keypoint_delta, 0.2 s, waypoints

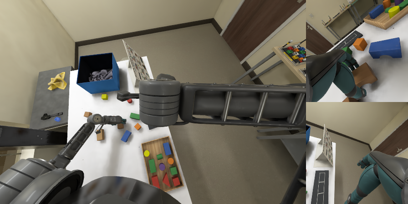R 28 364 173, 0 100 0, 30 0 95, 96, tips 15 -12 123, 21 106 124, 4 106 125, -13 107 122. L -279 867 145, 1 100 1, -98 1 -21, 61, tips 15 -9 124, 23 -85 125, 6 -84 125, -10 -40 66. Base. Head 17 69. Camera 903, 0 93 36, 100 0 0

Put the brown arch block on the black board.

R500501500 L500502501496500497504500499t500500500i500500500m500500500r500500500 B500500500
